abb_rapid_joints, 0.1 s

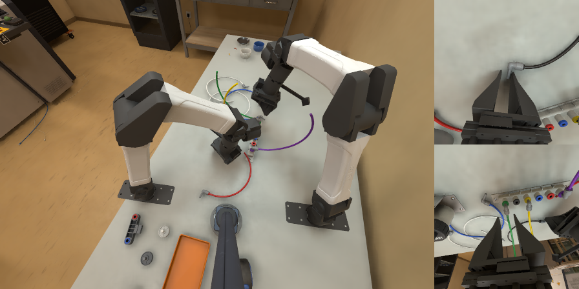R joints 26 29 69 76 76 -56, 417 -120 109, -2 26 -97, -99 12 5, 28. L joints 60 19 110 53 101 -72, 279 68 13, 15 13 -98, 74 -67 2, 20. Camera -74 12 599, 53 8 -85, 14 -99 -1
T_ROB_R: MoveAbsJ [26.0,29.1,69.5,75.7,76.0,-56.1], vmax, fine, tool0;
T_ROB_R: g_MoveTo 28.2;
T_ROB_L: MoveAbsJ [60.0,19.0,110.3,52.9,101.0,-71.9], vmax, fine, tool0;
T_ROB_L: g_MoveTo 20.0;

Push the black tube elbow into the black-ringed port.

T_ROB_R: g_MoveTo 28.1;
T_ROB_L: g_MoveTo 9.2;
